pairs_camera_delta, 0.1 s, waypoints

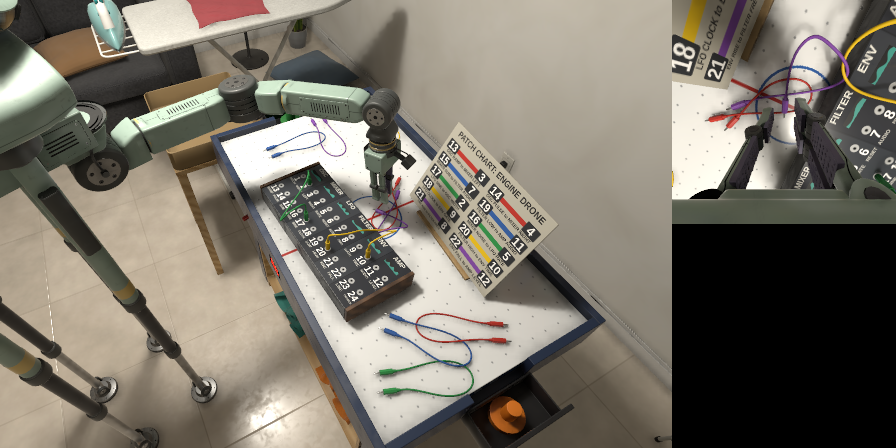R 127 -85 1103, 11 68 72, -61 62 -50, 26. Base. Camera 1660, 0 -63 -78

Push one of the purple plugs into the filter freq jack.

position x=+0 y=+15 z=+19 rotation rx=-0.1 ry=+0.1 rz=+0.2 | base forward=+0 left=+0 turn_left=+0.0
